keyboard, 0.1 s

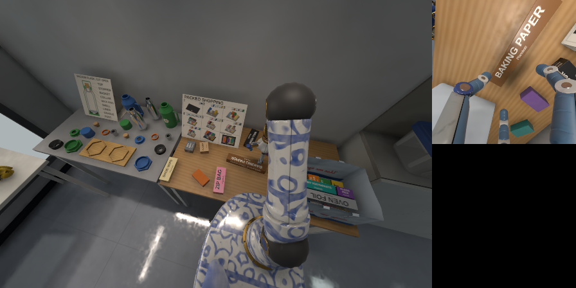R 252 711 400, 0 100 -7, 34 7 94, 98, tips 0 -35 153, 60 35 147, -58 33 147. Base. Camera 849, 0 83 56, 100 0 0

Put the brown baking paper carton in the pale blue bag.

> a13 f12 w8 i1
